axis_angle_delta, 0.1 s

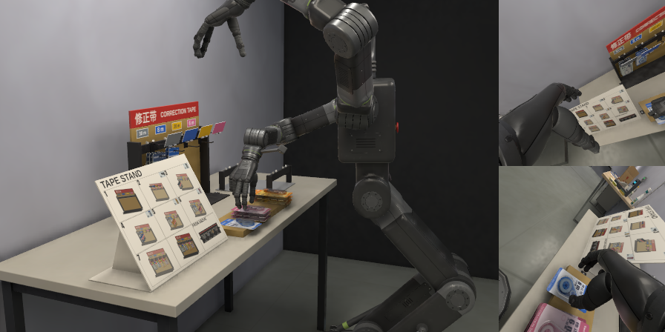R 363 146 95, 2 0 -100, 15 99 0, 59, tips 15 10 124, 24 84 125, 6 84 125, -10 40 66, -21 39 60. L 370 366 567, 0 0 -100, -100 0 0, 96, tips 15 12 123, 21 -106 124, 4 -106 125, -13 -107 122, -28 -104 102. Base. Camera -78 1749 542, 26 -95 -19, -97 -26 -1

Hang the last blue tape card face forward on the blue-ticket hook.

right position: -0.3 0.1 -0.4; rotation: 0.11 0.99 0.02 1.3; thumb: 0.0 0.0 0.0; index: 0.0 0.0 0.0; middle: 0.0 0.0 0.0; ring: 0.0 0.0 0.0; little: 0.0 0.0 -0.1
left position: 0.0 0.0 0.0
base: 0.0 0.0 0.0
